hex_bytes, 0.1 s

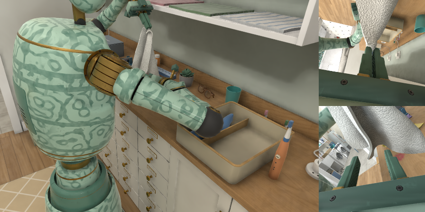R -40 446 1062, -59 7 80, 73 45 50, 47. L -43 232 1133, 43 66 -61, 82 0 58, 3. Base. Camera 600, 2 49 87, 100 -3 0

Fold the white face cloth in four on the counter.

8027FD866800800800918800800800800800800FBA800800800
